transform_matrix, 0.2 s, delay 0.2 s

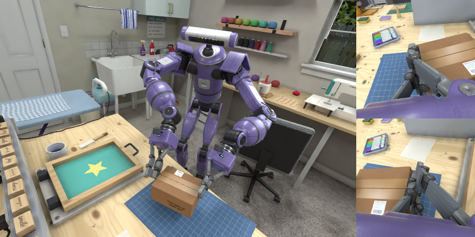R 892 57 107, 80 12 -58, -13 -92 -36, 0. L 888 242 108, 87 -22 -44, -21 -98 7, 0. Camera 1321 287 627, -82 -30 -50, -39 92 9
right matrix: 0.581 -0.125 0.804 0.892 -0.362 -0.925 0.118 0.057 0.729 -0.360 -0.583 0.107; gripper: 0.000
left matrix: 0.447 -0.207 0.870 0.888 -0.028 -0.976 -0.218 0.242 0.894 0.073 -0.442 0.108; gripper: 0.000

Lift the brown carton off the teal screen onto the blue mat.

right matrix: 0.589 -0.101 0.802 0.890 -0.361 -0.920 0.150 0.096 0.723 -0.378 -0.579 0.067
left matrix: 0.448 -0.192 0.873 0.883 -0.015 -0.978 -0.208 0.272 0.894 0.080 -0.441 0.067
